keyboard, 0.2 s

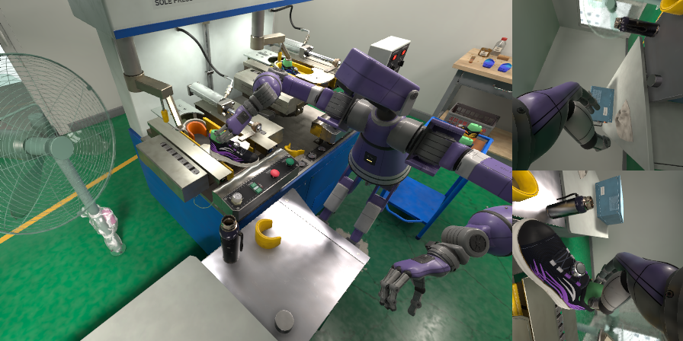R -106 595 823, -67 70 23, -33 0 -94, 23, tips 16 28 124, 20 67 125, 5 66 125, -13 62 121. L 356 636 231, -32 64 -70, 94 32 -13, 57, tips 15 -11 124, 21 -83 126, 4 -83 125, -12 -83 122. Camera 887, 2 68 73, 100 -3 0

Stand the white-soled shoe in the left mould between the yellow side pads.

R> a23 f3 w42 e4 x14
